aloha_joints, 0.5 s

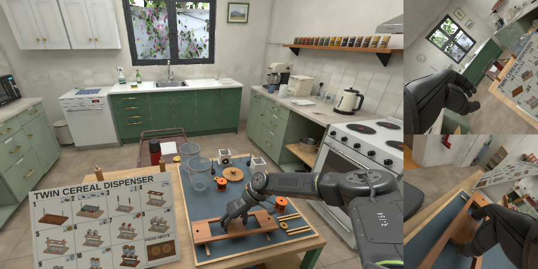R joints 76 65 -109 76 137 -49 -91, 480 -366 50, 0 -1 -100, 28 96 -1, 60, tips 13 5 105, 19 78 106, 4 78 105, -8 35 48, -18 34 44. L joints 115 73 -92 96 102 -52 -9, 573 329 455, 36 -11 -93, -79 50 -36, 16, tips 13 -25 105, 20 -53 105, 5 -54 106, -8 -34 55, -18 -33 50. Torso joints 851. Base. Head -28 27. Camera 136 -43 670, 78 -41 -46, -47 -88 0
[2.007, 1.273, -1.614, 1.676, 1.785, -0.906, -0.153, 0.20, 0.013, -0.025, 0.105, 0.020, -0.053, 0.105, 0.005, -0.054, 0.106, -0.008, -0.034, 0.055, -0.018, -0.033, 0.050, 1.323, 1.143, -1.905, 1.321, 2.396, -0.854, -1.596, 0.75, 0.013, 0.005, 0.105, 0.019, 0.078, 0.106, 0.004, 0.078, 0.105, -0.008, 0.035, 0.048, -0.018, 0.034, 0.044, 0.851, 0.000, 0.000, 0.000, -0.485, 0.476]

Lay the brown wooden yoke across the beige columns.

[2.008, 1.272, -1.613, 1.674, 1.786, -0.907, -0.154, 0.21, 0.013, -0.024, 0.105, 0.020, -0.053, 0.105, 0.005, -0.053, 0.106, -0.008, -0.034, 0.055, -0.018, -0.033, 0.050, 1.547, 1.258, -1.907, 1.272, 2.320, -0.916, -1.250, 0.56, 0.016, 0.047, 0.094, 0.018, 0.055, 0.104, 0.004, 0.056, 0.101, -0.008, 0.035, 0.047, -0.018, 0.034, 0.044, 0.850, 0.000, 0.000, 0.000, -0.485, 0.476]
